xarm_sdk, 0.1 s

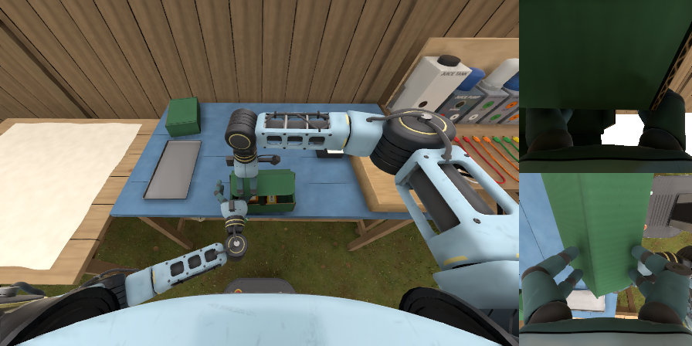R 431 36 977, 7 0 -100, -100 0 -7, 68, tips 19 -42 127, 19 42 128, -19 42 127, -19 -42 128. L 459 94 913, 99 11 -1, -11 99 -11, 80, tips 19 48 131, 19 -47 131, -19 -48 131, -19 48 131. Base. Head 0 54. Camera 125 1 1446, 58 0 -81, 0 -100 0
right.set_servo_cartesian([431.2, 36.3, 977.0, -176.2, -0.2, -89.8])
right.set_gripper_position(517)
right.move_thumb(18.6, -42.0, 127.4)
right.move_index(18.6, 42.2, 127.6)
right.move_middle(-18.6, 42.0, 127.0)
right.move_ring(-18.6, -42.1, 127.5)
left.set_servo_cartesian([459.4, 94.1, 912.6, -95.8, 83.8, -89.2])
left.set_gripper_position(606)
left.move_thumb(18.6, 48.5, 131.1)
left.move_index(18.6, -47.4, 131.4)
left.move_middle(-18.6, -47.8, 131.0)
left.move_ring(-18.6, 47.7, 131.1)
base.move(0.0, 0.0, 0.0)
head.move(0.0, 54.3)

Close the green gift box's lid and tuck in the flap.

right.set_servo_cartesian([431.6, 36.3, 976.5, -176.0, -0.2, -89.8])
right.move_thumb(18.6, -42.6, 127.7)
right.move_index(18.6, 42.0, 128.1)
right.move_middle(-18.6, 39.7, 126.9)
right.move_ring(-18.6, -42.0, 127.5)
left.set_servo_cartesian([455.8, 94.5, 913.0, -95.9, 83.9, -89.3])
left.set_gripper_position(610)
left.move_thumb(18.6, 48.0, 131.3)
left.move_index(18.6, -47.5, 131.3)
left.move_middle(-18.6, -48.3, 130.9)
left.move_ring(-18.6, 48.2, 131.1)
head.move(0.1, 54.3)
